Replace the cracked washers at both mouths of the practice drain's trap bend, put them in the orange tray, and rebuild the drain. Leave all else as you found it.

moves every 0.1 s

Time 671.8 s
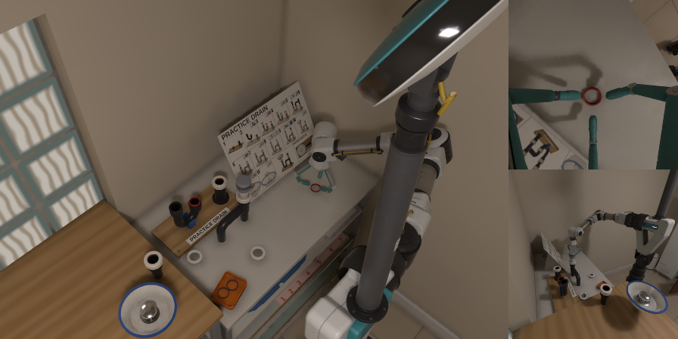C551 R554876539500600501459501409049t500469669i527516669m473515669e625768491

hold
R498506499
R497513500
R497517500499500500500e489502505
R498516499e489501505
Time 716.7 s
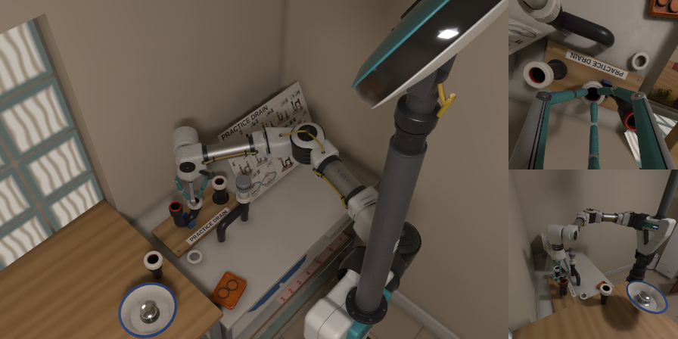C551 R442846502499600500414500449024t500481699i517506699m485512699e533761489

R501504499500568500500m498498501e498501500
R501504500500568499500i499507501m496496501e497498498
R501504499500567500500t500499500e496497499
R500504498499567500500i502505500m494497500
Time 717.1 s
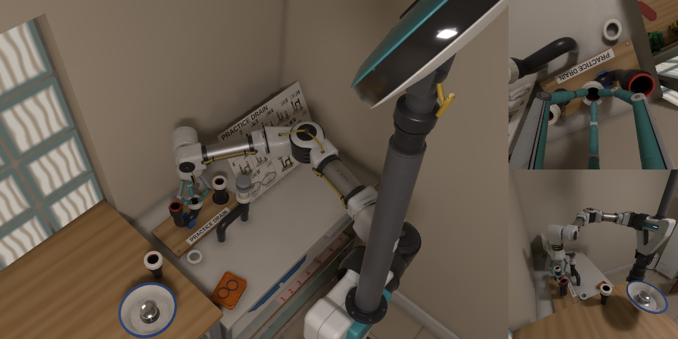C551 R442846502500600500403500526022t500482699i514509699m485509699e532760489

R501504499500564500500i503505501m494498501
R500503499500546500500t500497501i504504501
Ri504504501m495501501
Ri505504501
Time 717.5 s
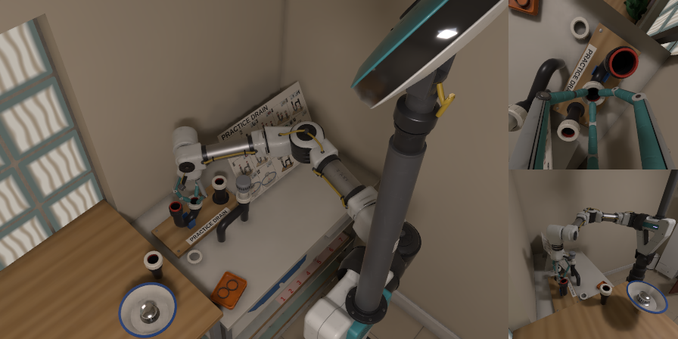C551 R442846502500600500427500568023t500481699i515510699m484508699e532760489

Rt500497501
Ri505504502m495502501
Rt500497501i506503502
R500498499
R500493499500501500500t500497501
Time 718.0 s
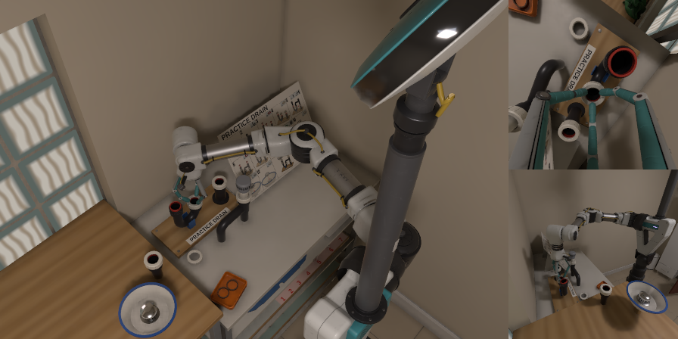C551 R442846502500600500427500569029t500479700i517512699m481509699e532760489

Rt500497501i505502502m496503501
R501494498t500501500i502500501m501501500
R501496498i498497500m503500500
Ri496497499m504499500
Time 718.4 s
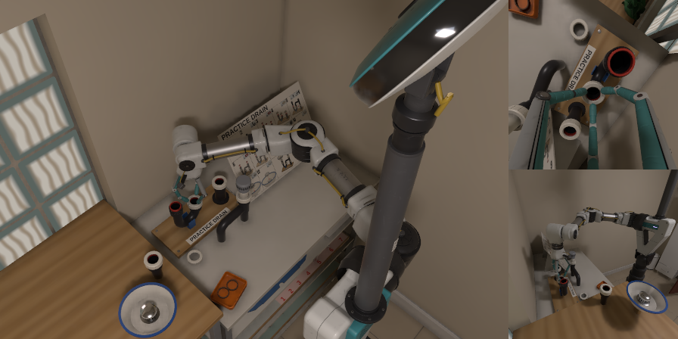C551 R442845502500600500428500569031t500479700i520512701m481511700e533759489

Rt500501500
Rt500498500i501500499m499501500
Rt500492500i507504500m493504500
Rt500487500i512507500m488507500
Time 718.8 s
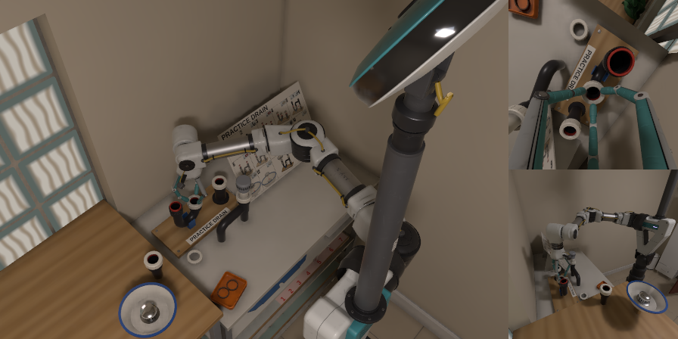C551 R442844502500600500428500569038t500474700i522513700m478513700e533759489

Rt500487500i512507500m488507500
hold
hold
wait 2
R500500499
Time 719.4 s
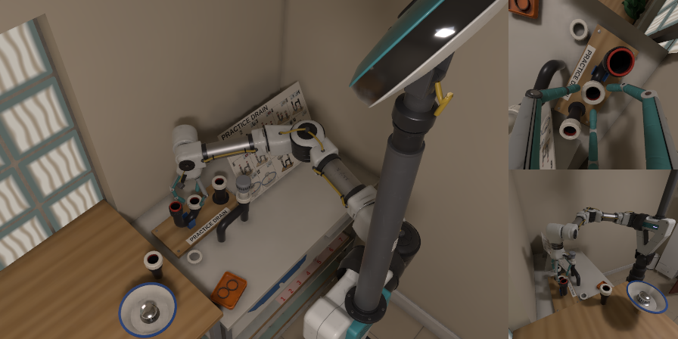C551 R442844502500600500428500569060t500464700i532519700m468518700e533759489

R500505499
R500510499
R500513498e498507499
R500512498e497504498
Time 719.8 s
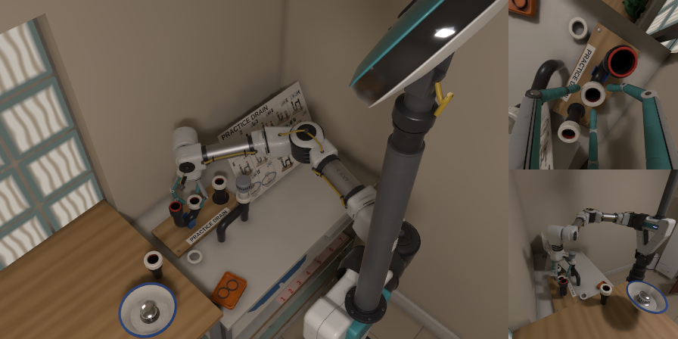C551 R442847502500600500428500569060t500464700i532519700m468518700e532760489

R501508498e498504499
hold
R501501499
hold
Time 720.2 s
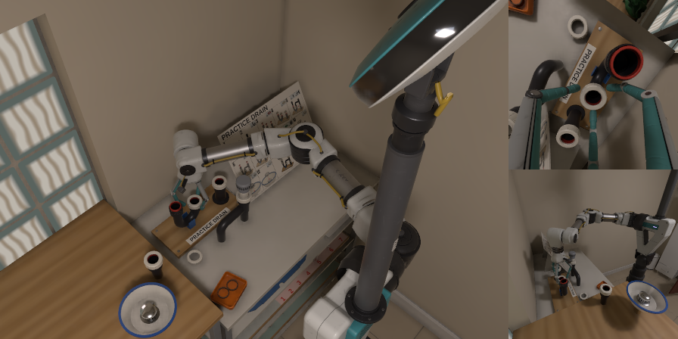C551 R442850502500600500428500569060t500464700i532519700m468518700e532761489

hold
Rt500504500i497498500m503498500
Rt500506500i495497500m505497500
hold
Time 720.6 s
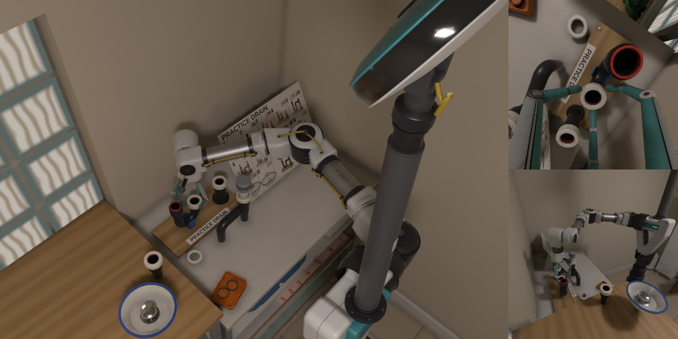C551 R442850502500600500428500569052t500468700i529517700m472516700e532761489

Rt500505500i495497500m505497500
Rt500510498i489493497m512493497
Rt500521494i474485491m526485491
R500499499500503500500t500528490i466480486m534480486
R500498499500519500500t500524492i471483489m530483489
R500498498500537500500t500522493i473484490m527484490
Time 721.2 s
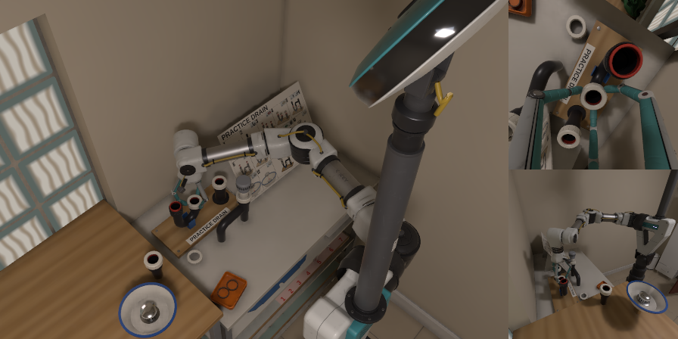C551 R442850502500600500432500574047t500470699i527515699m475516699e532761489

R499498498500549500500t500524493i469484489m528481489e498498498
R499498498500554500500t500526492i464484487m529478488
R498497498500556500500t500528491i461484485m529475487
R498497498500554500500i460485485m528474487e498498498
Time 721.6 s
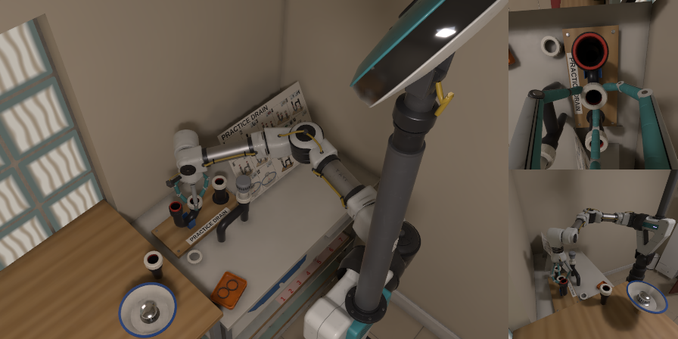C551 R442850502500600499486501599047t500471698i530509699m479521699e532760489

R499497499501539500500t500527492i459492486m525468487
Rt500526492i458499488m520461487
Rt500524493i462506490m515457488
R502497499500504500500t501522494i465512492m512457489
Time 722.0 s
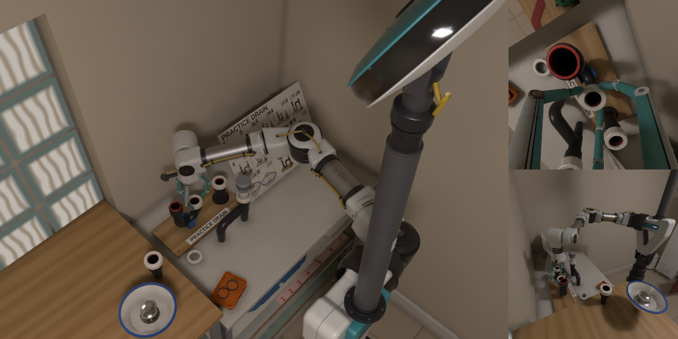C551 R441850502500600500518500598045t500472698i528502698m483527698e531759489

Rt501519495i468513493m510459491
Rt501514497i478504496m511472494
Rt500505499i493502499m504492499
R502496499t500499500i501500500m500501500
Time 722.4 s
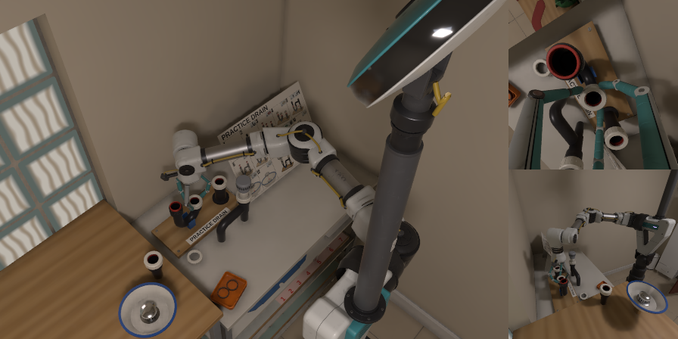C551 R441850502500600499519501598048t500471698i529502698m484528698e532759489

Ri500501500m498500500
R501494500501501500500t500498500i500502500m497500500
R501489499500495500500i500502500m497500500
R501483499500489500500t500495500i504507500m493500500
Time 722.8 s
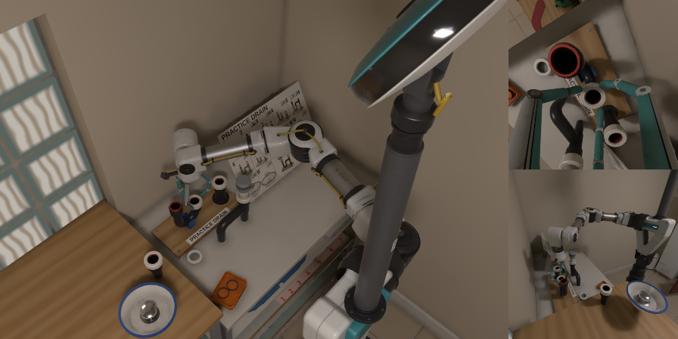C551 R442848502500600500517500599053t500468698i531504698m480529698e532759489

R501476499500483500500t500492501i506511501m490496501
R500472498500480500500t500493501i503513501m490494501
R500470498500478500500t500498501i500509501m493493501e500486498
R500470498500477500500i498505500m496495500
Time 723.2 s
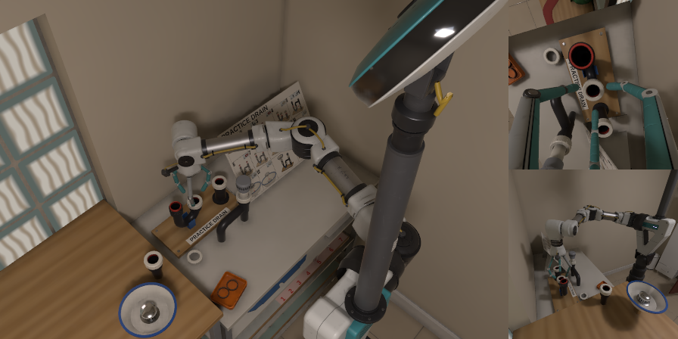C551 R442839503500600500492500600064t500461700i534517699m469521700e533755489

R500472497500477500500m497497500
R501476495500477500500
R500479493500477500500
R500482490500477500500
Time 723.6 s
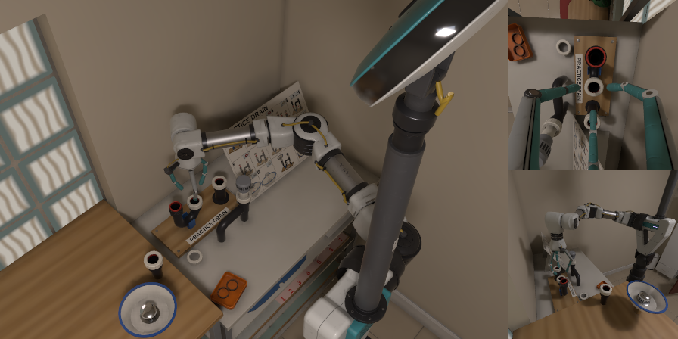C551 R442831501500600500465500594063t500462700i533519699m467519699e534751489

R500487487500477500500
R500491486501477500500i500501500
R501495484501477500500
R501497482500477500500e500498500
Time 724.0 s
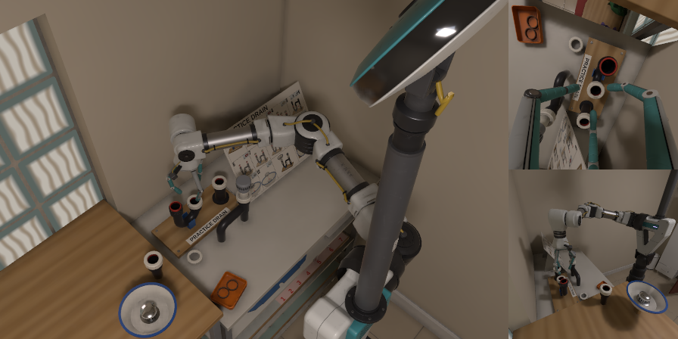C551 R442828497499600500440499580063t500462700i533519699m467519699e534750489

R501500479500477499500
R500503478500478499500
R500505477500477500500
R500505477500477500500
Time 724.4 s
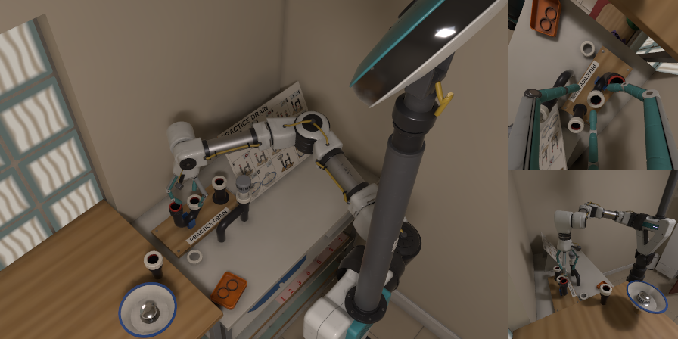C551 R442829489500600500420500560063t500462700i533519699m467519699e534750489

R501505477500477500500
R501506477500477500500
R501506477500478500500
R501506477500478500500e497502499
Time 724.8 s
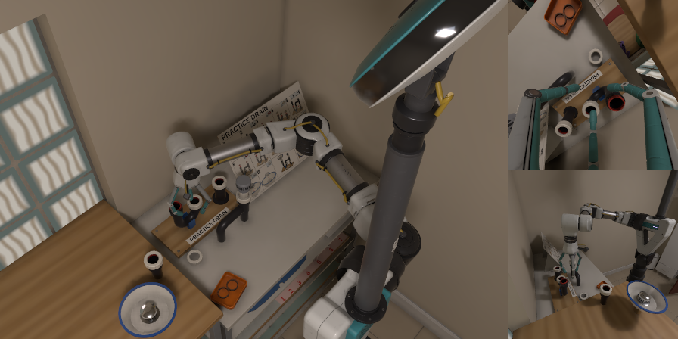C551 R442832482500600500407500536063t500462700i533519699m467519699e534752489

R500505477500477500500
R500505477500477500500
R500506477500477500500
R501506477500477500500
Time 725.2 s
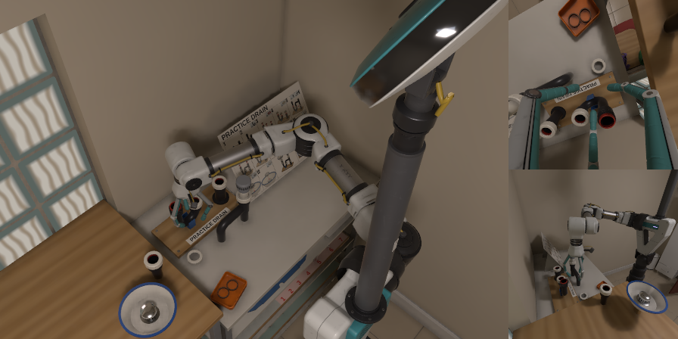C551 R442834474500600500400500509063t500462700i533519699m467519699e533752489

R501506478500477500500
R501507479500477500500
R501508480500477500500
R500509481500477499500e496505498
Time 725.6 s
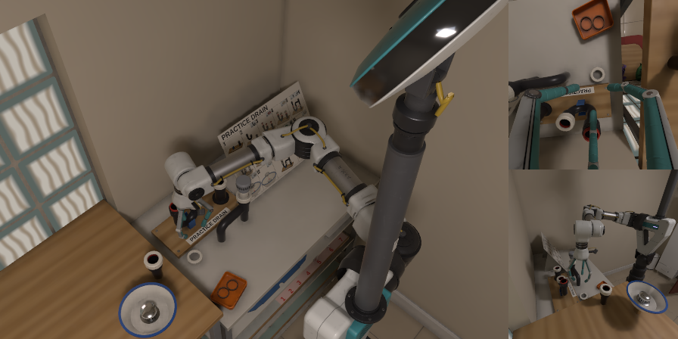C551 R443837467500600500402500481063t500462700i533519699m467519699e532754489

R500511483500478500500e495505498
R500512486500478500500
R500514488500477500500
R501516490500477500500
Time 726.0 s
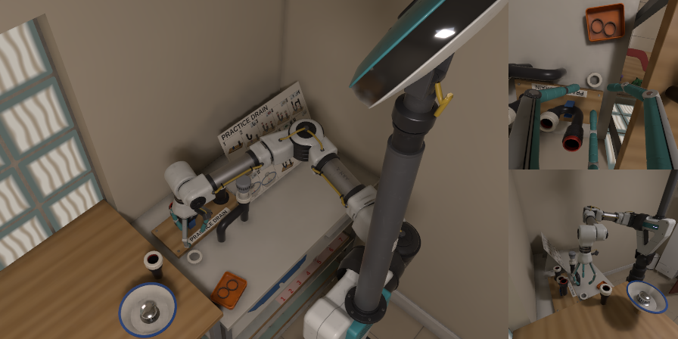C551 R443842463500600500411500455063t500462700i533519699m467519699e531756488

R500519491500477500500
R501520493500477500500
R500521496500477500500
R500522498500477500500
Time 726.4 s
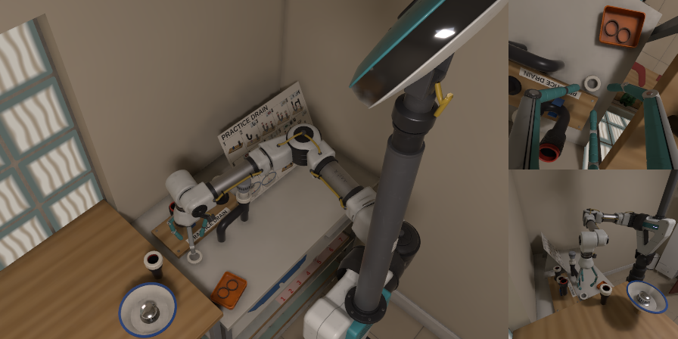C551 R443849461500600500427500432063t500462700i533519699m467519699e530761488

R500523499500477500500e498511499
R500523499500477500500
R500524498500477500500
R500524498501478500500
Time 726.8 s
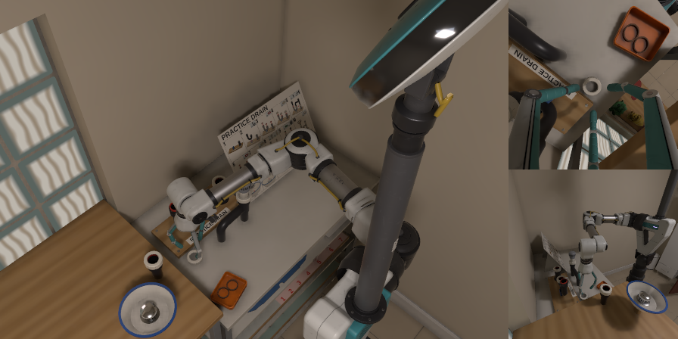C551 R443858461500600499449500414063t500462700i533519699m467519699e529765487

R500523499501478500500
R500522499500478500500
R501518499500482500500
R500514499500486500500
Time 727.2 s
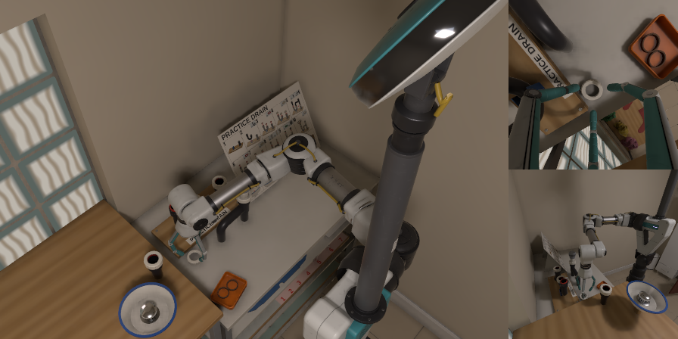C551 R443866461500600500471500404063t500462700i533519699m467519699e528769487

hold
hold
hold
hold
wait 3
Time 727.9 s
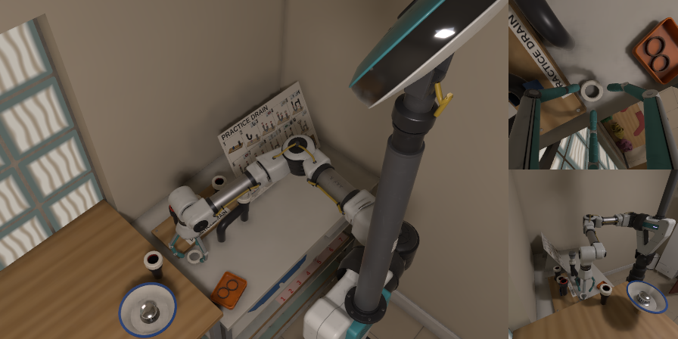C551 R443867461500600500476500403063t500462700i533519699m467519699e528771486

R499510500
R498520501
R499525501e498513497
R499521501e498510497
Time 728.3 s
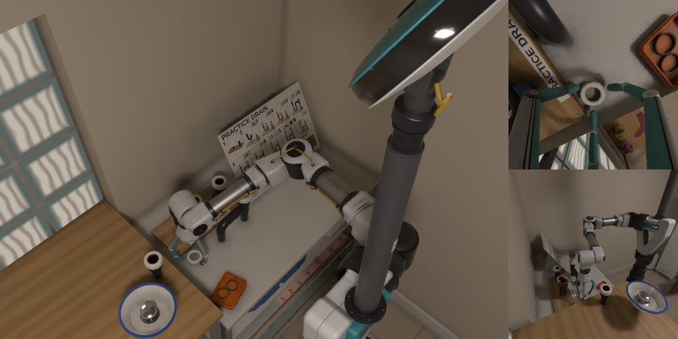C551 R442873462500600500476500403063t500462700i533519699m467519699e527774486

R500512500
R500505499
hold
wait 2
Rt500503500i498499500m502499500
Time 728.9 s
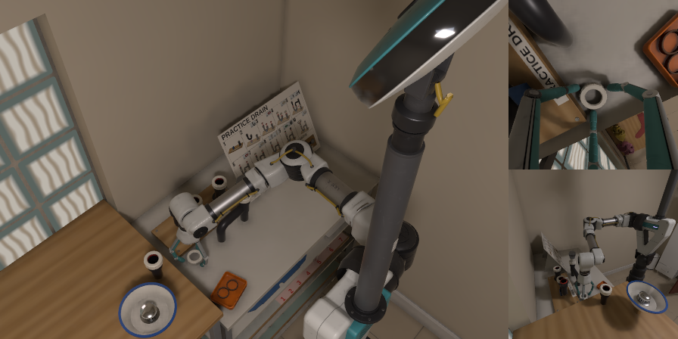C551 R442876462500600500476500403063t500462700i533519699m467519699e527775485

Rt500505500i493496500m507496500
Rt500505500i492495500m504497500
Rt500505500i496498500m504497500
Rt500501500m501500500
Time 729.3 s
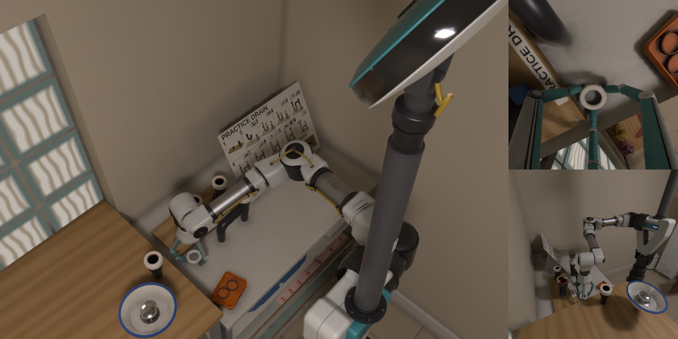C551 R442876462500600500476500403052t500467700i527516700m472516699e527775485

Rt500515496i482489495m519489495
Rt500530490i463477485m537478485
Rt500540485i452471476m548472477
R500497499500499501500t500536487i455473478m545473478
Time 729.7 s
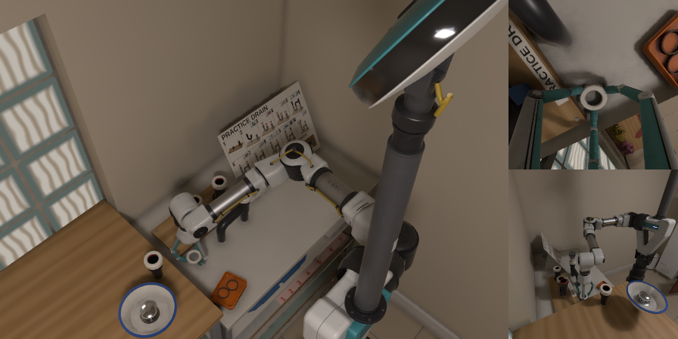C551 R442876462500600500476500403046t500471698i525516699m475517699e527775485

R501487499500494501500t500533489i457473480m543473480
R501475499501489500500t500531490i459474481m541473481
R500462499501484500500m540473481
R500454498500480500500t500530490i459475481
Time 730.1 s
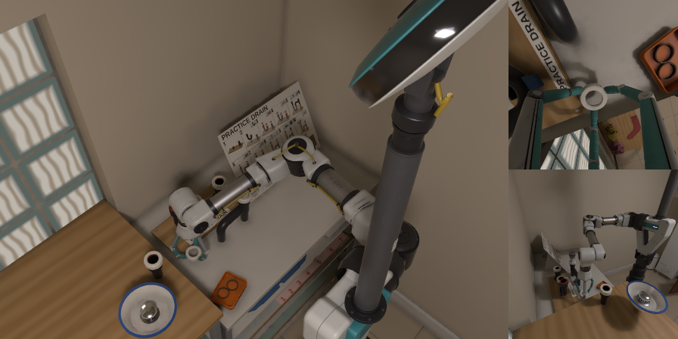C551 R442867462499600500489500401046t500471698i525516699m475516699e528771486

R500449498500478500500e504472504
R500448499500477499500e502472502
R499449500500477499500e502472501
R498451502500477499500t500532490m542475481
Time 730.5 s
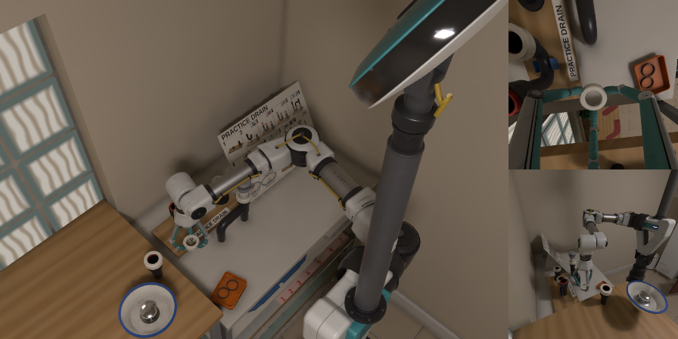C551 R442850462500600500517500401046t500471698i525516699m474516699e529762487

R496455506500477500500i459474481m542474481
R494459510500477500500
R492464515500477500500
R490468519500477499500
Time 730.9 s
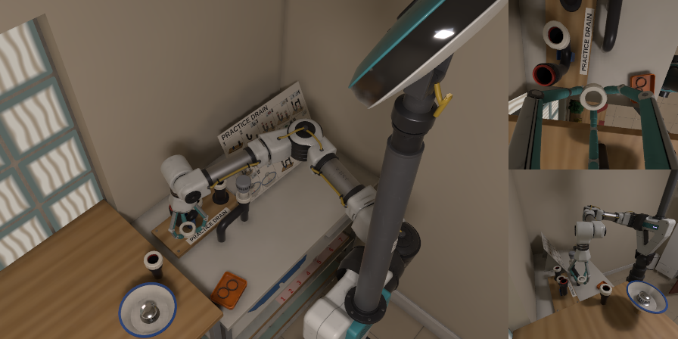C551 R440836466500600500544500410046t500471698i525516699m475516699e530755487

R487471523500478499500
R485475526501478500500e491492493
R483478528501477500500t500531490i459475481m541475481e489493491
R483480530501477500500e487496490
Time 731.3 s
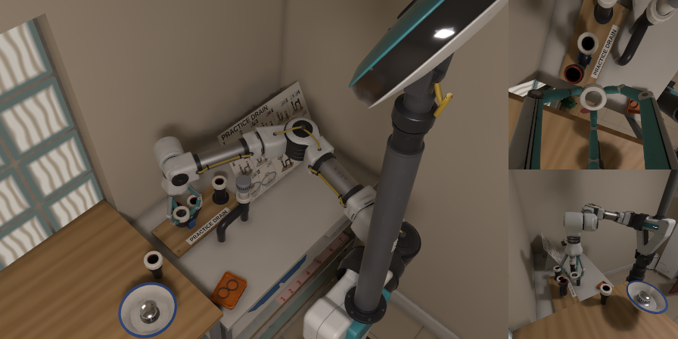C551 R435827476500600500567500426046t500471698i525516699m475516699e527752485

R483483530501477500500e485498489
R484488528501477500500e485502489
R487498523501478501500e485504491
R490507516500479501500
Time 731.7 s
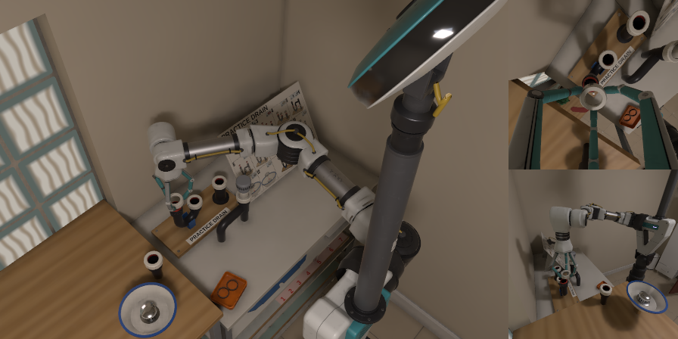C551 R429825486500600500584500446046t500471698i525516699m475516699e522752481

R494514509500482501500
R497516504501487500500
R500512500501492500500
R500505499
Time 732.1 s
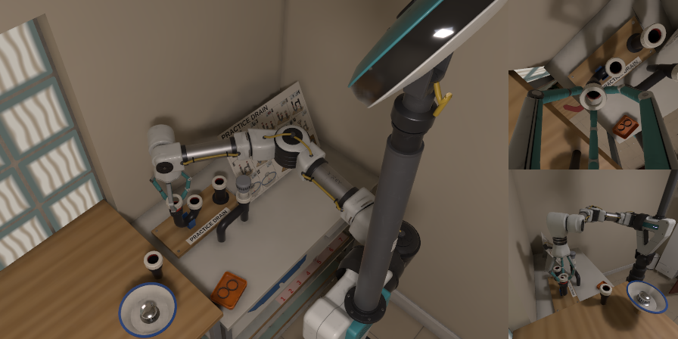C551 R428830488500600500592500460046t500471698i525516699m475516699e520755480

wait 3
Rm542474481
hold
hold
R500506499
R500513499
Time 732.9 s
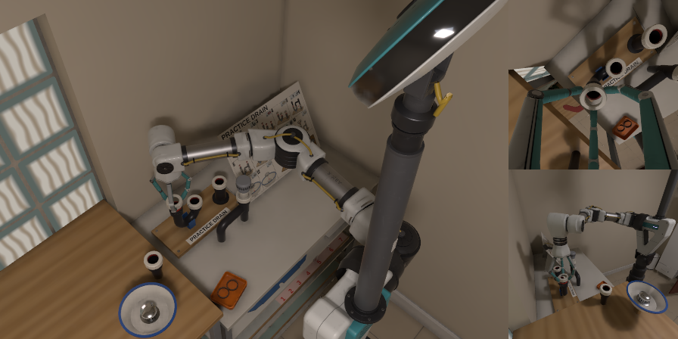C551 R428830488500600500592500460046t500471698i525516699m475516699e520756481

R500516499
R500513498
R501507498500500500500
R501503498500504500500
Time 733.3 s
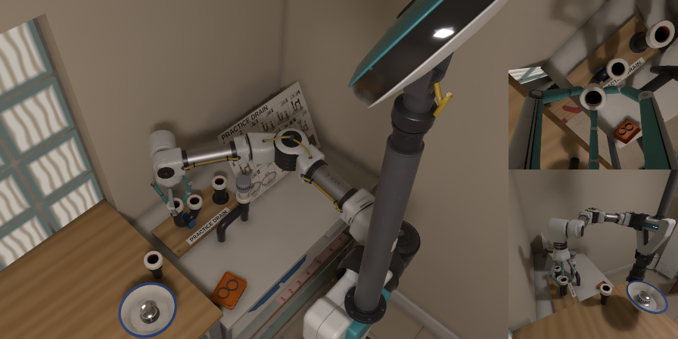C551 R428836488500600500592500460046t500471698i525515699m475516699e520758481

R500500498500523500500t500530491i458475481m541474481e498500498
R500500498500545500500
R500500498500561500500t500531491m541473481e498498498
R500500498500567501500
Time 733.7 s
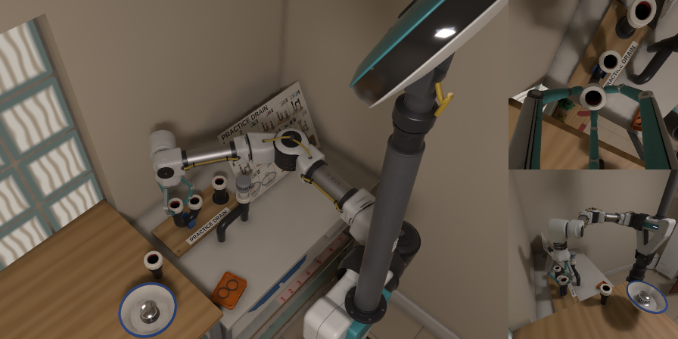C551 R428836488500600500567500425046t500470698i526515699m475516699e520758480

R500500498500568501500e499497500
R500500498500568500500
R500500498500568500500i457477481m540473482
R500500498500569500500e499498499
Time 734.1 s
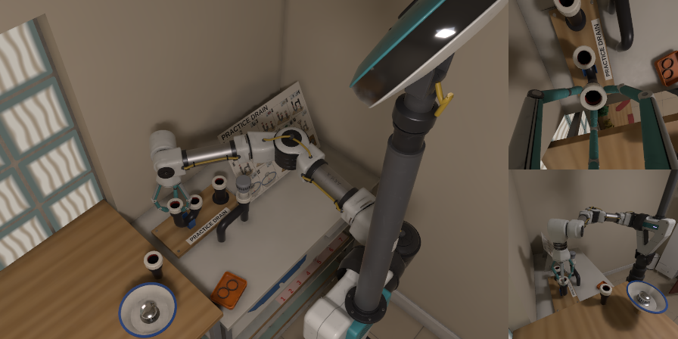C551 R428836488500600500491500400046t500470698i526514699m475516699e520757480

R500500498500569500500
R500500498500569500500e498496498
R500500498500569500500t500531491i459477482
R500500499500569500500e498496498
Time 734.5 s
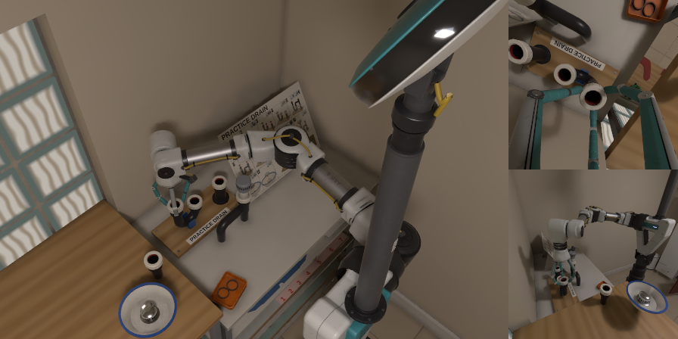C551 R428836488500600500420500440046t500470698i525515699m475515699e520755480

R500500499500569500500
R500500498500568500500
R500500498500568500500e498497498
R500500498500569500500
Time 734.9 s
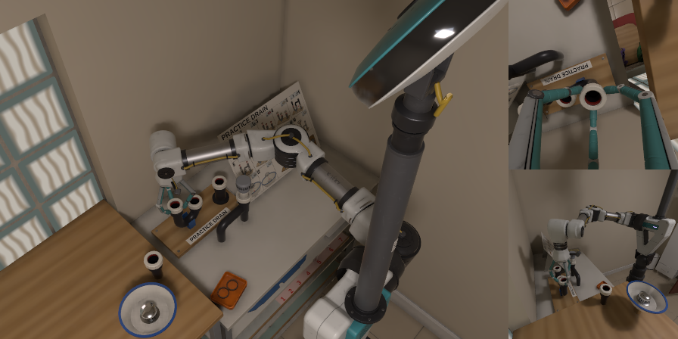C551 R428836488500600500402500518046t500470698i525515699m474515699e520754480

R500500498500569500500e497495497
R500500498500569500500
R500500498500569500500e497493496
R500500498500569500500
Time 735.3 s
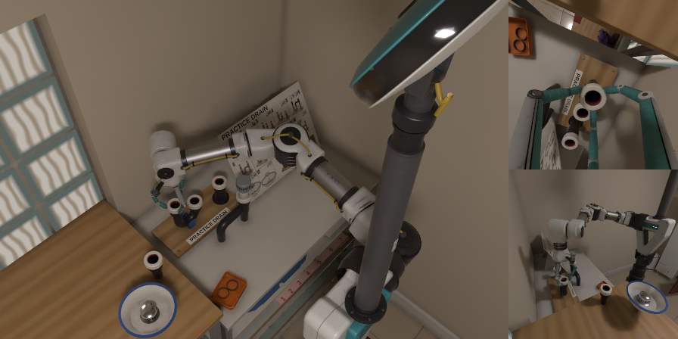C551 R428836488500600500447500585046t500470698i525515699m474515699e519751479

R500500498500569500500
R500500498500568500500e499496497
R500500498500568500500
R500500498500565500500e497494496
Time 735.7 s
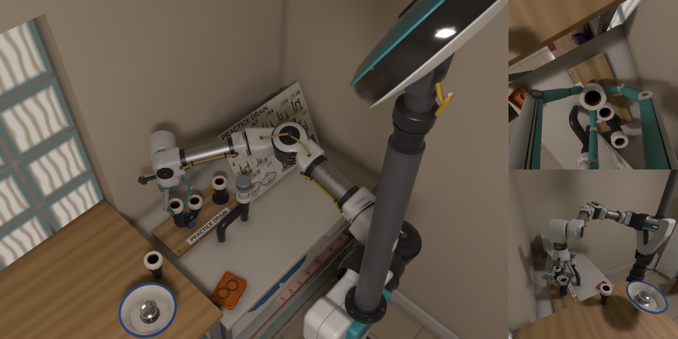C551 R428836488500600500526500596046t500470698i525515699m474515699e519749478

R500500498500546500500
hold
R500500498500508500500
hold
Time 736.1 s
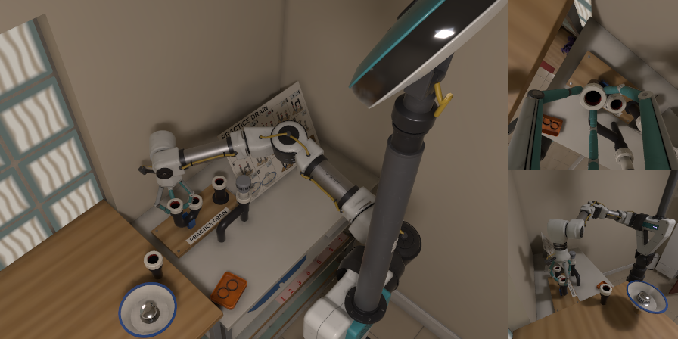C551 R428836488500600500562500578046t500470698i525515699m474516699e518747478

hold
R500500498500497500500t500523494i468482488m531480488
R500500498500495500500t500508498i489494497m511493497
R500500498500493500500t500499500i501500500m500501500
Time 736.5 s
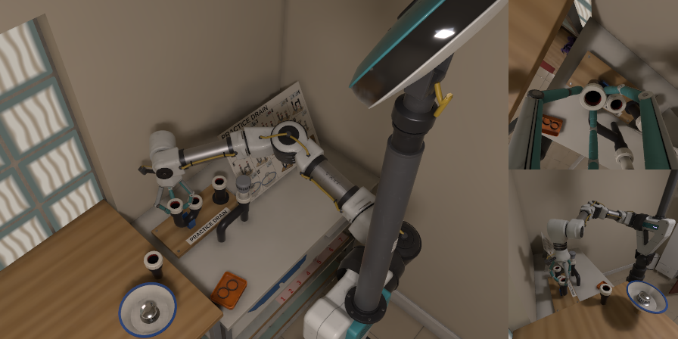C551 R428836488500600500561500579047t500470698i525516699m474516699e518748478

R501500498500489500500t500499500i501500500m500501500
R501499498500472500500t500498500i502500500m499501500
R501499498500453500500t500498500i502500500m499501500e500507502
R500499499500439500500t500497500i503500500m497501500
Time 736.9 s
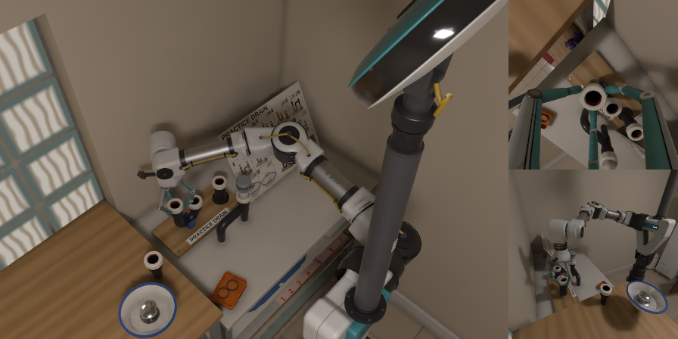C551 R428836488500600500536500593053t500467698i528518699m472517699e519749478

R500499498500434500500t500498500m498501500
R500499499500433500500i502501500m498501500e500508501
R501498499500433500500t500499500i502501500m498501500
R500498499500432500500t500498501
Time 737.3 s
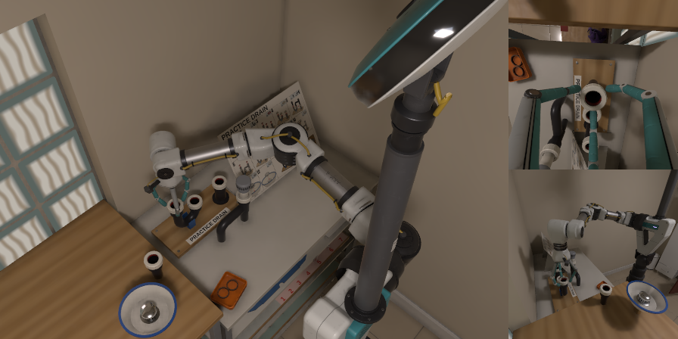C551 R428836488500600500458500591057t500465698i530518699m469518699e519751479

R500499498500432500500e500509501
R500499498500432500500i501500501
R500498499500433500500e500506500
R501498499500433500500
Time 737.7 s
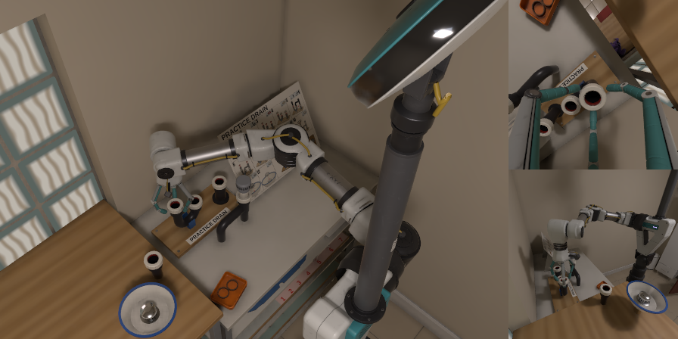C551 R428836488500600500405500531060t500463699i532519700m468519699e520753480

R501499499500433500500e499506500
R501499499501432500500
R500499498501432500500
R500498498500433500500e498505499
